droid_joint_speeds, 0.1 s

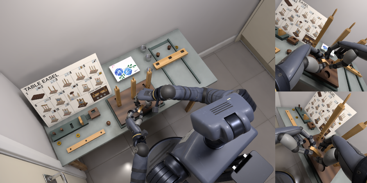R joints 25 14 -44 129 19 -97 39, 407 13 154, -7 18 -98, 92 38 0, 25, tips 15 27 125, 24 67 125, 6 67 126, -10 40 66, -21 39 59. L joints -14 36 -35 135 -17 -34 114, 395 48 148, 35 -86 -37, -93 -37 -1, 7, tips 14 -35 124, 23 -57 125, 5 -56 125, -10 -43 56, -22 -42 51. Torso joints 674. Base. Camera 105 339 1405, 28 -27 -92, -67 -74 1

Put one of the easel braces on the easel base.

[-0.13, 0.07, -0.06, -0.05, -0.08, 0.24, -0.04, 0.74, 0.000, 0.000, 0.000, 0.000, 0.000, 0.000, 0.000, 0.000, 0.000, 0.000, 0.000, 0.000, 0.000, 0.000, 0.000, 0.00, -0.01, -0.01, 0.00, 0.00, -0.01, -0.01, 1.00, 0.000, 0.000, 0.000, 0.000, 0.000, 0.000, 0.000, 0.000, 0.000, 0.000, 0.000, 0.000, 0.000, 0.000, 0.000, 0.000, 0.000, 0.000, 0.00]
